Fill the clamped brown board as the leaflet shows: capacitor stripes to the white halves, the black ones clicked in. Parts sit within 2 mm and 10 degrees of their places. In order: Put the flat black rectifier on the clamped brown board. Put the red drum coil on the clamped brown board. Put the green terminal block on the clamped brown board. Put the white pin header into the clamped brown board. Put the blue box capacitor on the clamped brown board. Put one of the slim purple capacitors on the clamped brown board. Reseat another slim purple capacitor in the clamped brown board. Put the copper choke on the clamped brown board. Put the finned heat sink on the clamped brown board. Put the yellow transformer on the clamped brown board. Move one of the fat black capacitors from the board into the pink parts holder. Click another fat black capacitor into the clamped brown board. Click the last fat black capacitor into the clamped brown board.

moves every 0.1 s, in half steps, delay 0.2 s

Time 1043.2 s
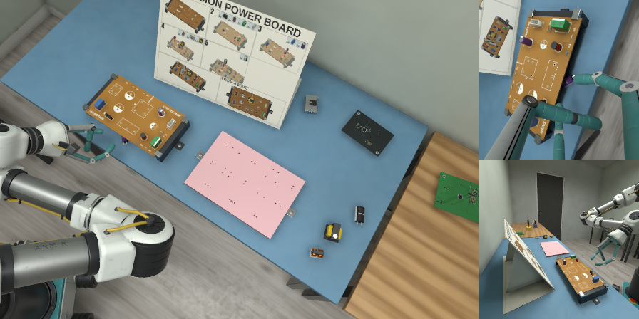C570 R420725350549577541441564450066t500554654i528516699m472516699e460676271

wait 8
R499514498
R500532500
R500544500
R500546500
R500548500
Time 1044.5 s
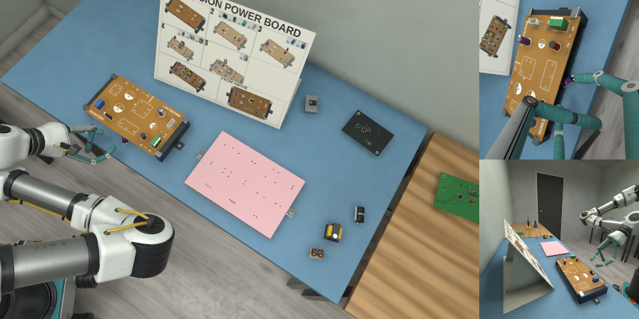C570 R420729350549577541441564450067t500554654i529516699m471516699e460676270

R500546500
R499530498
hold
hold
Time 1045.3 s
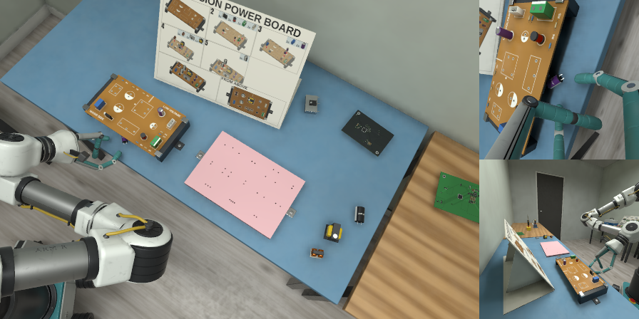C570 R421738350549577541441564451067t500554654i529516699m471516699e459679269

R498498501
hold
hold
hold
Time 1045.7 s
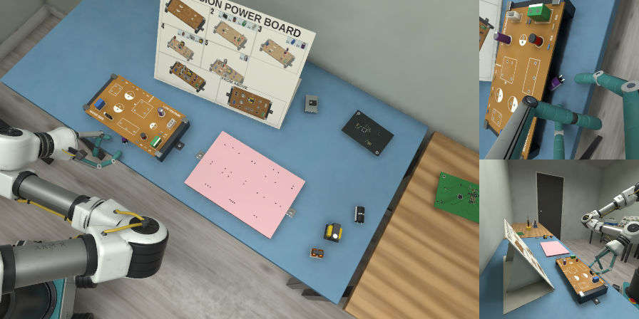C570 R421738351552577537438564454066t500554654i528516699m472516699e456682271

Ri498499500m502499500
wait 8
R509476491502470499500
R516456483502440499500e589368435
R524454475502416499500e611298416
R525472474500408500500e596260423
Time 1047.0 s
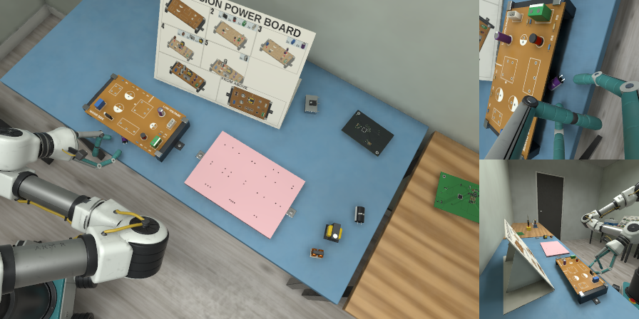C570 R422737351549576542443565449064t500554654i527515699m473515699e463673267

R522500481500404500500
R518532482499406503500
R514546482497420504500
R509536482496450502500
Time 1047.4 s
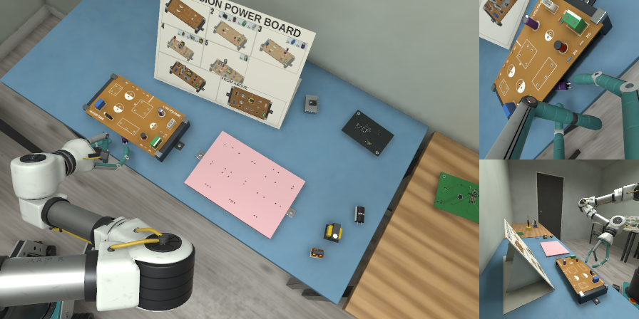C570 R425733349521575562478566428064t500554654i527515699m473515699e476635257

hold
R498504496
hold
hold
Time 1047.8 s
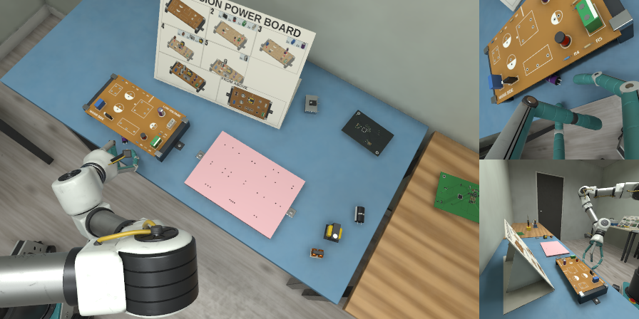C570 R425739347502576564499565424064t500554654i527515699m473515699e476625257

hold
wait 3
Ri493496500m508496500
hold
hold
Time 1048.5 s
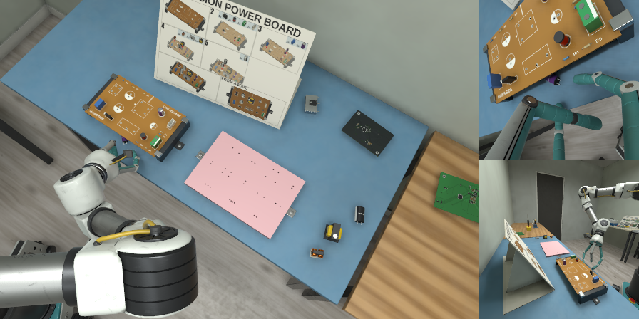C570 R426739347502576564498564424064t500554654i527515699m473515699e476625257

hold
hold
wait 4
R497502521
R498508543498502501500
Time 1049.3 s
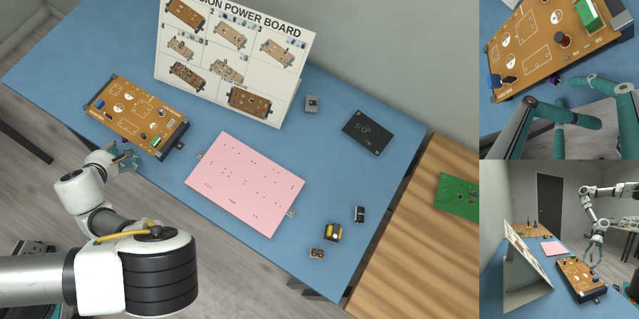C570 R426739347502576564498564424053t500554654i520511699m481511699e476625257

R499510549
R498508538500502500500
hold
R497500508i499500500
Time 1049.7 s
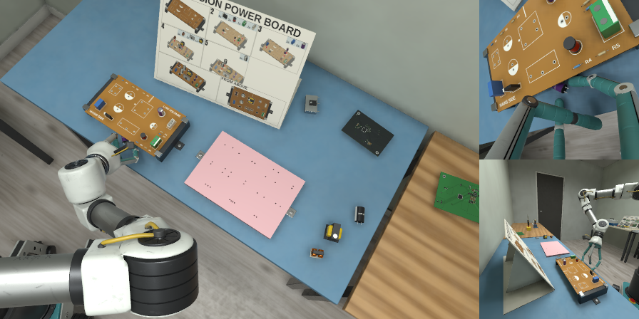C570 R426741354502577564497564423053t500554654i520511699m481511699e476632257

hold
Ri499500501m499500501
hold
Ri497499501m502498501
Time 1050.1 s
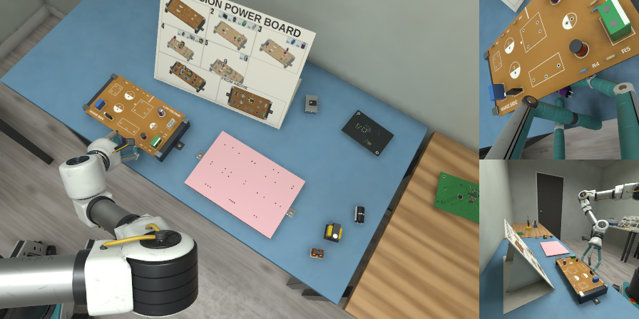C570 R426741355503577564497564423051t500554654i518510700m481510699e476634257

hold
Ri497500501m502499501
Ri497500500
Ri496501500m501500500
Ri496500500m501500500
